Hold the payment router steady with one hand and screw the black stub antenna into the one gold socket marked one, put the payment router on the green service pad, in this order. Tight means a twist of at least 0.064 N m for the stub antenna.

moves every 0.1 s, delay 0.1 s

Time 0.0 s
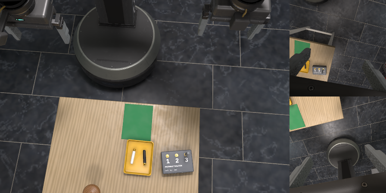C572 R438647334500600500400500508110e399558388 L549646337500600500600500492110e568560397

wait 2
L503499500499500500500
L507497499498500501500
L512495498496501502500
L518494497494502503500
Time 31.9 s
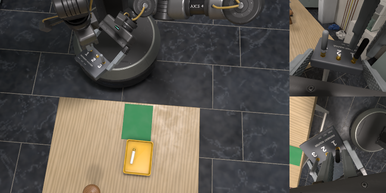C572 R457684349500600500452499588018e408580372 L462694342435538434429500570100e568656366

hold
hold
R500500500500501500482
hold
hold
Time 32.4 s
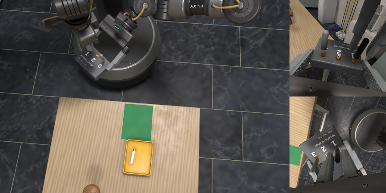C572 R457684349500600500453500588008e408580372 L462694342435538434429500570100e568656366

hold
R500500500500505500500
R500500500500515500500
R500500500500529500500
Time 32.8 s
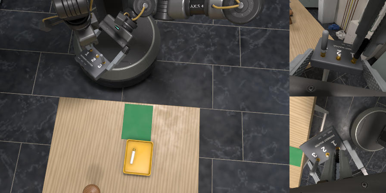C572 R457684349500600500466500594008e408580371 L462694342435538434429500570100e568656366

R499500500500543500500
R499500500500552500500
R499500500500554500500
R500500500500555500500
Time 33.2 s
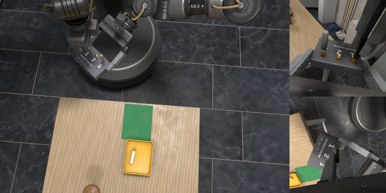C572 R457684349500600501529499596008e405585368 L462694342435538434429500570100e568656365

R500500500500555500500
R500500500500556501500
R500500500500557501500
R500500500499556500500
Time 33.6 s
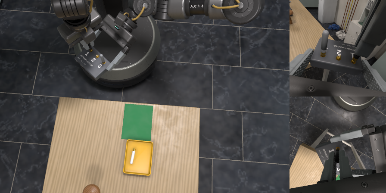C572 R457684349500600501593500537008e402591365 L462694342435538434429500570100e568656365

R500500500499556500500e496509496
R499500500500556500500
R500499500500555500500e499507497
R500499500500556501500e500502499
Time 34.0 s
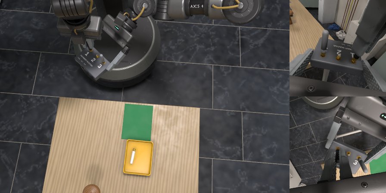C572 R457684349500600500595500468008e401595363 L462694342435538434429500570100e568656365

R500500500500556501500
R500500501500555500500e501498501
R499500500500555500500
R499499500500555501500e502495502
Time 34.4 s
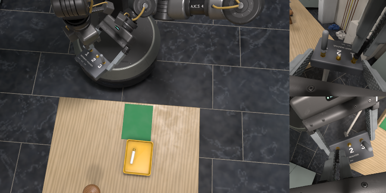C572 R457684349501600500534500406008e401595363 L462695342435538434429500570100e568656366

R499500500500556501500
R500499500500556501500e502496502
R500500501500556500500e501498501
R499499501500546501514
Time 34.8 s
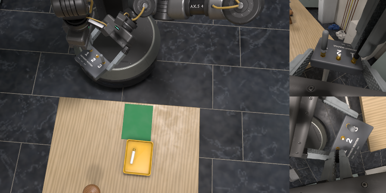C572 R458684349500600500457500410008e401594363 L462694342435538434429500570100e568656365

R499499501500524500508
R499500500
hold
hold
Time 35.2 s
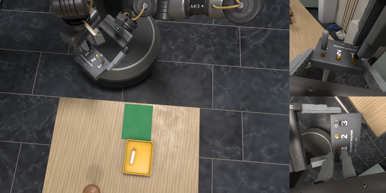C572 R457684349500600500446500416016e400596363 L462695342435538434429500570100e568656366

hold
R500499501500490500500
R500500500500470500500
R500500500500452500500e505488505
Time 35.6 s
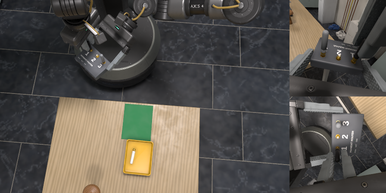C572 R457684349500600500462500407016e401595363 L462694342435538434429500570100e568656366

R500500500500445500500
R500499501500445500500
R500500501500445500500
R500499500500445500500e506487507
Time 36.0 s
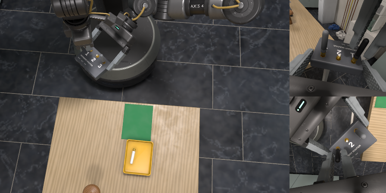C572 R457684349500600500548500412016e403590365 L462694342435538434429500570100e568656366

R500500500500445500500
R500499500500445500500
R500500501500446500500e506488507
R499500500500445499500
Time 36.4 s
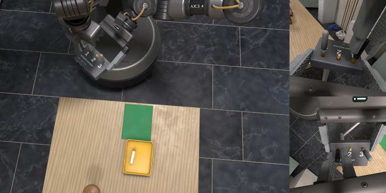C572 R457684349500600500596501473016e405585368 L462694342435538434429500570100e568656366

R499500500500445499500
R500499500500445500500
R500499500500445500500e505493505
R500499500500445500500
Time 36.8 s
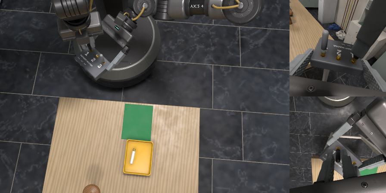C572 R457684349500600500591500541016e408581371 L462694342435538434429500570100e568656366

R500500501500445500500e499499500
R500500501500445499500
R499500500500445499500e498501499
R499500500500445500500e500501500
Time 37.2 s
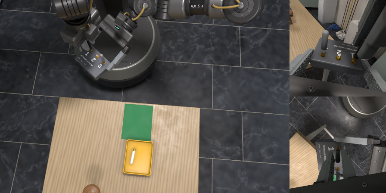C572 R457684349500600500535500594016e408580371 L462694342435538434429500570100e568656366

R500500501500445500500e500502499
R501499500500445500500e501499501
R500499500500445500500e500500500
R500500500500455500500
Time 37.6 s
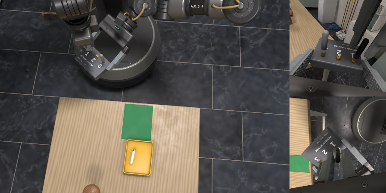C572 R457684349500600500451500587016e408580371 L462694342435538434429500570100e568656366

R500500500500475500500
R500500500500492500500
hold
hold
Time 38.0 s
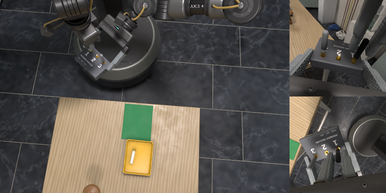C572 R457684349500600500439500579016e408580372 L462694342435538434429500570100e568656366

R499500501500501500484
hold
hold
hold
hold
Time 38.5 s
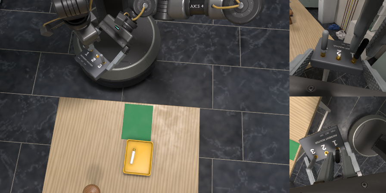C572 R457684349500600500440500580009e408580372 L462694342435538434429500570100e568656366

R500500500
R500500500500505500500
R500500500500516500500
R500500500500530500500
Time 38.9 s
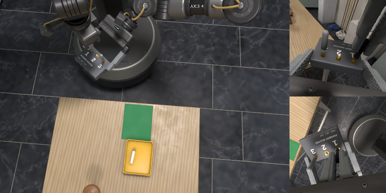C572 R457684349500600500448500585008e408580371 L462694342435538434429500570100e568656366

R500500500500544500500
R500500500500553500500
R500500500500558500500
R500500500500558500500
